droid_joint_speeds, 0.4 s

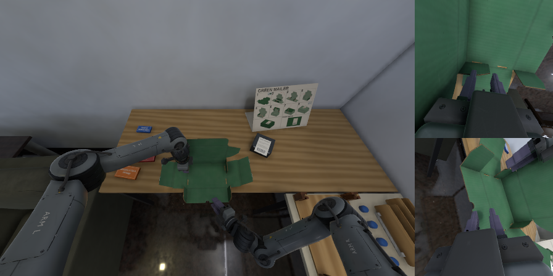R joints 50 31 -139 108 63 -37 -17, 334 -38 43, 70 52 -50, 62 -10 78, 26. L joints 76 22 -101 78 -71 -10 57, 509 119 85, 1 -1 -100, -100 -2 -1, 35. Torso joints 487. Base. Head 0 57. Camera 230 0 827, 54 0 -84, 0 -100 0

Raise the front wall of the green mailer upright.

[-0.60, -0.11, 0.26, -0.49, 0.50, 0.45, -0.83, 0.72, 0.00, 0.00, 0.00, 0.00, 0.00, 0.00, 0.00, 0.63, -0.002, 0.000, 0.000, 0.000, 0.00, 0.00]
